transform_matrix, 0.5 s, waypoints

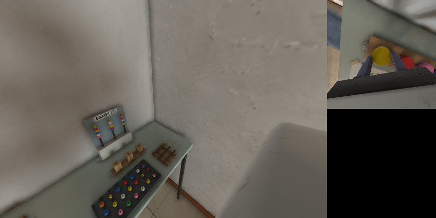R 572 595 49, 2 2 -100, 72 -70 0, 52. Base. Camera 241 -56 552, 67 -54 -51, -62 -78 0
matrix: 0.695 0.719 0.016 0.572 0.719 -0.695 0.020 0.595 0.025 -0.002 -1.000 0.049; gripper: 0.052
base: 0.000 0.000 0.000

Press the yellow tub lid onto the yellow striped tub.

matrix: 0.692 0.719 0.072 0.569 0.714 -0.695 0.078 0.592 0.106 -0.002 -0.994 0.046; gripper: 0.042
